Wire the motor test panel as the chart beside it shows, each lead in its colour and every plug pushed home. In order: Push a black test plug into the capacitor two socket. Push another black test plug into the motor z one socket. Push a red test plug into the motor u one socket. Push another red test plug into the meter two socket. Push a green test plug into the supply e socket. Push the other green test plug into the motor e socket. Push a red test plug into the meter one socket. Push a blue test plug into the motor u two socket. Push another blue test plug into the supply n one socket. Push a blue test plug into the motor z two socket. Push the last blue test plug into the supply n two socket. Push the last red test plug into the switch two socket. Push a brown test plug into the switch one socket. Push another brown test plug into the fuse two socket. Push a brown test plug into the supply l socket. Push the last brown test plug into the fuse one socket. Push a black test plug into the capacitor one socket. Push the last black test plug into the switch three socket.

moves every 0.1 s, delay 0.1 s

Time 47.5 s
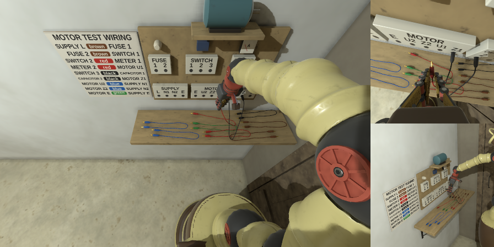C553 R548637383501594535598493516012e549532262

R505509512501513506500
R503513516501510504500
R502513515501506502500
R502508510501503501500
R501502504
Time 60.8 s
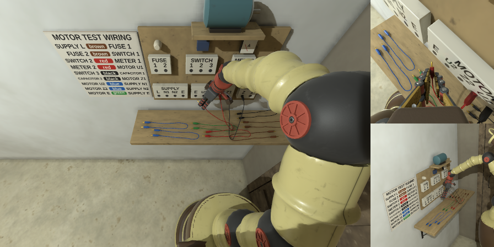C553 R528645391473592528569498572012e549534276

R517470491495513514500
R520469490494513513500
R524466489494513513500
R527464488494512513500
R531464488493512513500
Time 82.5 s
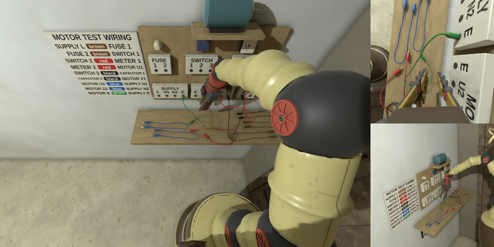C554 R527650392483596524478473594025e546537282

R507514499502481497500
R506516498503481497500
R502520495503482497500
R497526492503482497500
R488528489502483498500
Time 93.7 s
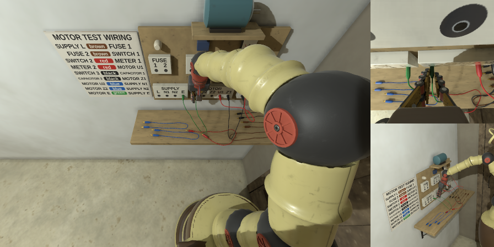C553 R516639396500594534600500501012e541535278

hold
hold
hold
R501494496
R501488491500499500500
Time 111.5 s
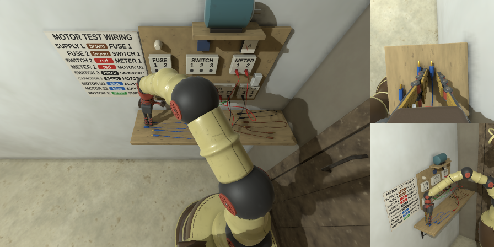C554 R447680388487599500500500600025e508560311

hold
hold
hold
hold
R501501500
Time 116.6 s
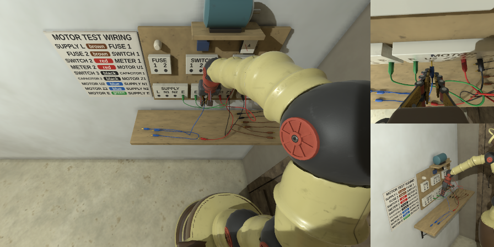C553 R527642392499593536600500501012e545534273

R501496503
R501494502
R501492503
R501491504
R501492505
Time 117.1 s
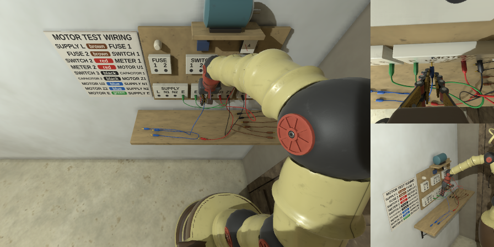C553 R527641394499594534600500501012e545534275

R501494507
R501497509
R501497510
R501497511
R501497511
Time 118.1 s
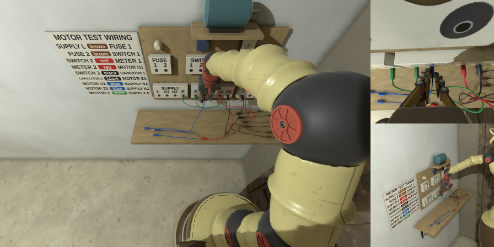C553 R527640397500594534600500501012e544535279

hold
R501498502501500500515
R501498502501500500509
hold
hold
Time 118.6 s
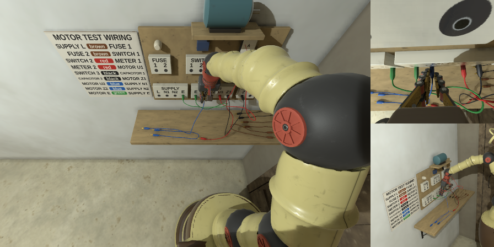C553 R527640397499594535600500501013e544535278

hold
hold
R500497497
R500492493
R498485489500498500504
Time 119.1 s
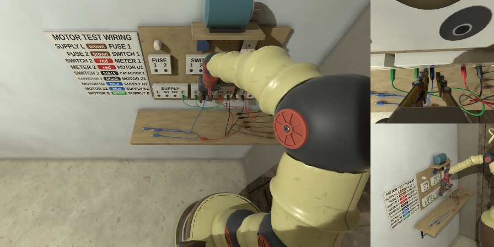C554 R527640397499593536600500501021e544534275

R491477481499494498500
R481474476497489497500
R469480478495485496500
R462490483494482496500
R457499488494481497500
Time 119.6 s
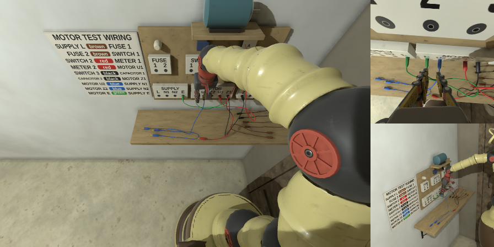C553 R517630388498595531598496518025e543532270

R455504490495481497500
R454508489495481497500
R453511489495481498500
R452516489495481499500
R451519491495480499500
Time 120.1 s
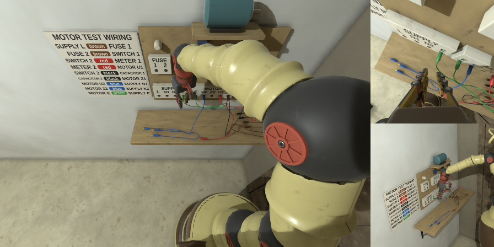C553 R494634382495598522587493549025e537534276

R452523492496480499500
R454525493496481500500
R458525493496481500500
R462523494496480501500
R467521495496480501500
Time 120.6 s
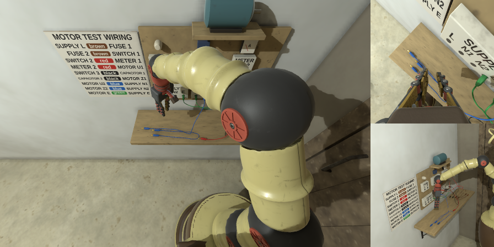C554 R470646378492599512565496576025e526540287

R471519496496481501500
R475518497497481502500
R478517498497481502500
R481517498497481503500
R483518499497481503500
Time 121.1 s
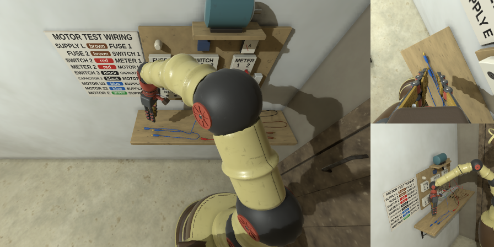C554 R456657377489599502535502594025e518546296

R485523498498482503500
R487527498498484502500
R491525497499489502500
R495518498500494502500
R499508498500498501500
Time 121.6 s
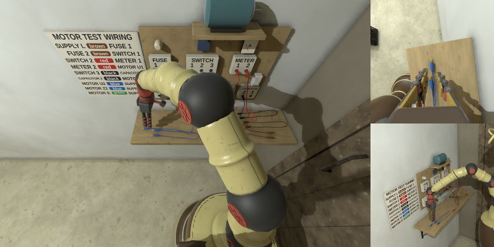C554 R449670376486599494509507599025e512553303

hold
hold
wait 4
R501498498
hold
hold
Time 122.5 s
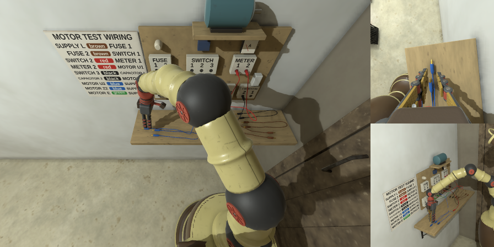C554 R449671376486599494508507599025e512553303

hold
R500503499500503500500
R500508498500507500500
R499513497500508500500
R499513497501506501500
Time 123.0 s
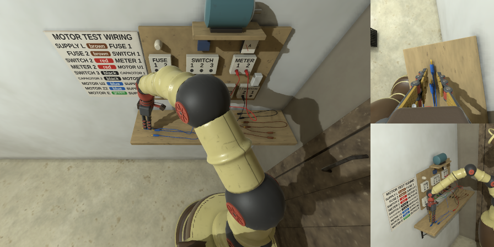C554 R448675376485599495515507599025e511554304

R499512498501504501500
R500509498
R500507499
R501505499
hold
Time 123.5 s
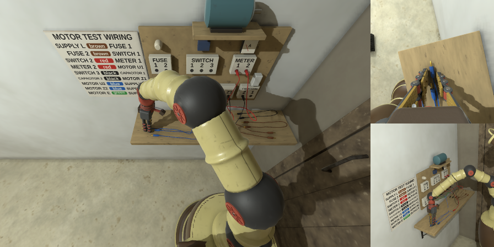C554 R447680376484599496518507598025e510556305

hold
R501501499500500500476
hold
hold
R501501498
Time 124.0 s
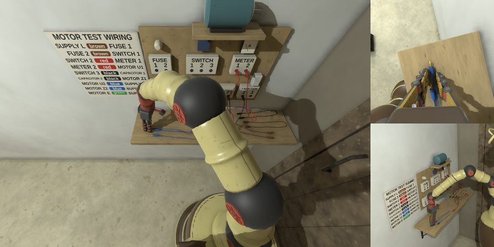C554 R447680376484599497518506598019e510556305

hold
hold
hold
hold
hold
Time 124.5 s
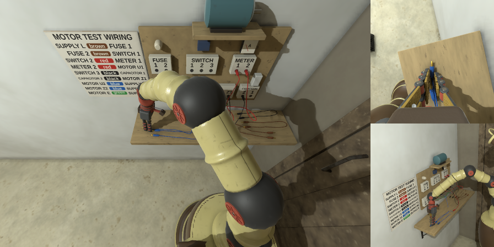C554 R447680376484599496519507598012e510556305

hold
R503489500500501499500
R504478500500504499500
R505467500501510499500
R506464498501515498500
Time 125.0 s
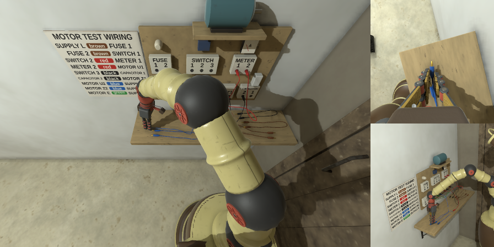C554 R449673375485599497525506597012e512553302

R506469499502517498500
R506479499502518498500
R506486499501519498500
R507484499501520499500
R510481498502519499500
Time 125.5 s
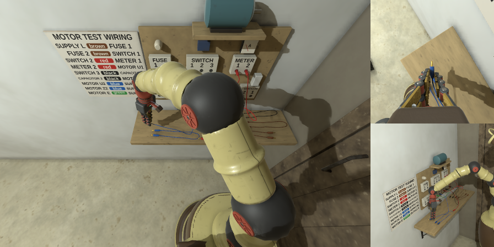C554 R451662376489599504555503583012e515547296

R514478497503519499500
R519473499503519499500
R523472501502519499500
R523473503502519500500
R522477504502519500500
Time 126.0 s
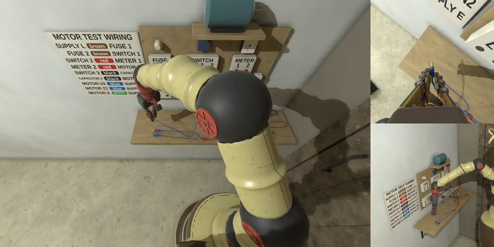C553 R460650376492599512580499560012e522541288

R520479505503519500500
R519480506503519501500
R518481506503519501500
R518482507503519501500
R518484508504519501500
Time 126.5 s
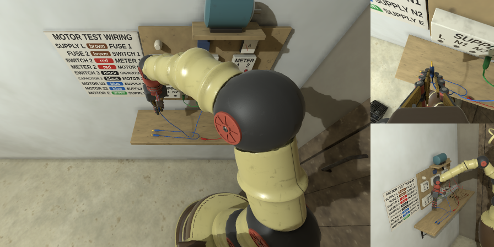C553 R470641380496598519596498529012e527538283

R517487510504519502500
R514494515504517502500
R511500519503514502500
R507505517502509501500
R504505512501505500500
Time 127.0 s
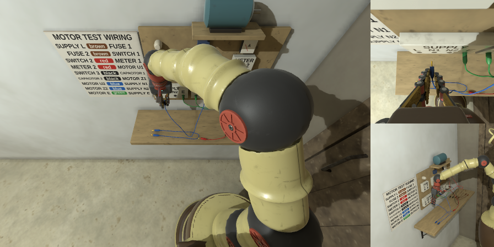C554 R476640388499597525600500502012e528538285

R502502505501502500500
hold
hold
hold
hold
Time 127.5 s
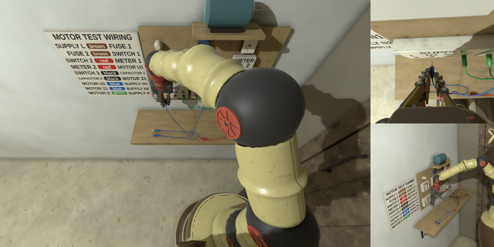C553 R476640389500597526600500500012e527539286

hold
R502498503500499500500
R503498506
R503498506
R502498505
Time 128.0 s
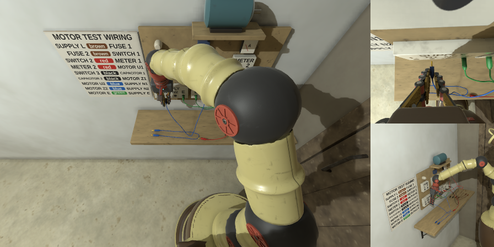C554 R477641391500597525600500501012e527539287

R501497503
R501497503
R501495504
R501494505
R501495505501499501500
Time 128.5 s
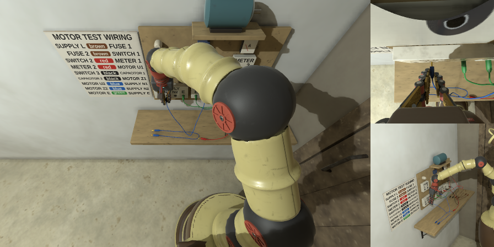C553 R477640394500597525600500501012e526540289

R501495506
R501495508
R500496510
R500496511
R500497511
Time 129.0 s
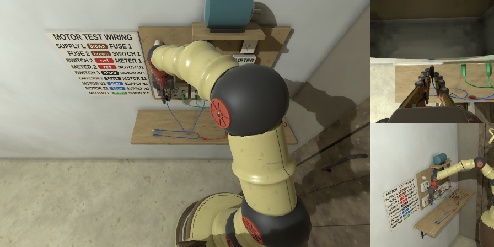C553 R477639397499597524600500502012e526541293

hold
hold
R501498503
R501498500
hold
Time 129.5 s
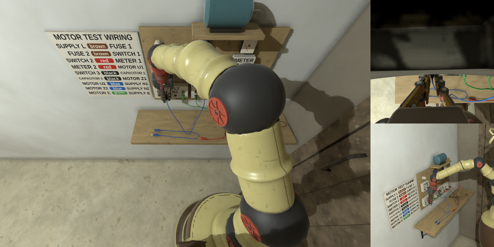C553 R477639397499597525600501502012e526541292

R501498500
hold
hold
R501498500501500500514
R501498500501500500509
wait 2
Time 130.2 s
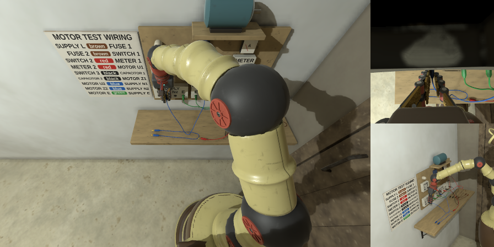C553 R477639397499597525600501502013e526540291

hold
hold
R501495496
R501488493
R501480487500496499504
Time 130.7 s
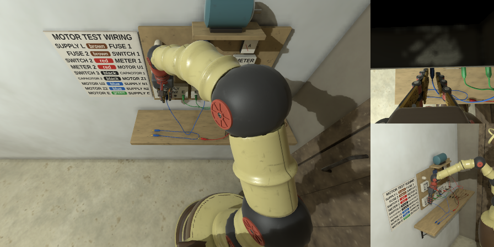C554 R477638395499597526600501502021e527540289

R502474481499491498500
R501476479498486498500
R501485483497484498500
R500496487497482498500
R498503489497481497500
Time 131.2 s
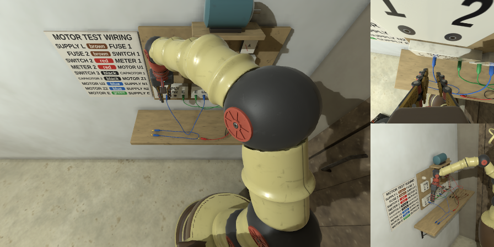C553 R476630388497597522597497526025e530536283

R496506488497481498500
R493510486498482498500
R492514485498482498500
R490518484498481498500
R489521485498481499500
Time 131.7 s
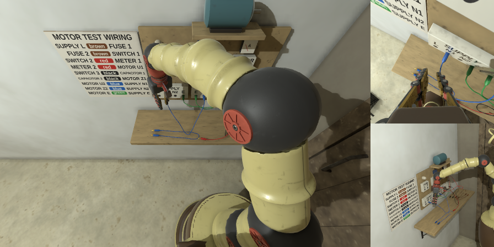C553 R472637381494598517582495556025e529537283

R490522486498481499500
R492521488498481500500
R494519490498481500500
R495518492498482500500
R497518493499482500500
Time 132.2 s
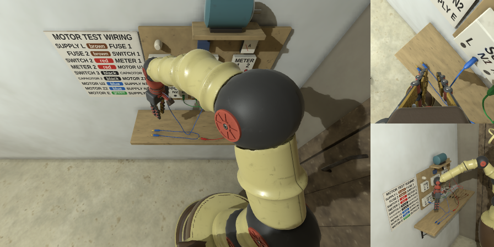C553 R468648375491599511559497581025e526539286

R497518494499481500500
R498517494499481500500
R498518495499481501500
R499519496499482501500
R499522496499482501500
